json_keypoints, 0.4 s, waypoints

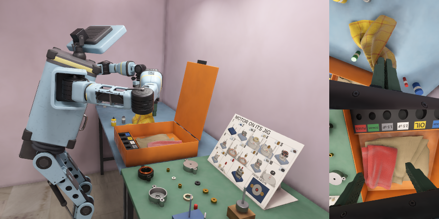R 438 -177 261, 0 0 -100, -19 98 0, 81. L 511 293 238, 2 -5 -100, 97 25 1, 3. Base. Camera 52 -1368 642, 35 89 -28, 93 -36 5
{"right": {"points": [438.0, -176.8, 381.4, 447.2, -226.7, 261.5, 428.3, -127.4, 261.3]}, "left": {"points": [508.3, 299.7, 357.6, 522.0, 296.2, 237.9, 500.0, 290.5, 237.7]}, "base": [0.0, 0.0, 0.000]}

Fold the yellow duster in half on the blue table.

{"right": {"points": [438.1, -177.0, 381.4, 447.3, -226.9, 261.5, 428.4, -127.6, 261.3]}, "left": {"points": [505.5, 309.4, 409.1, 523.2, 302.1, 290.0, 500.8, 292.4, 289.7]}, "base": [0.0, 0.1, 0.000]}
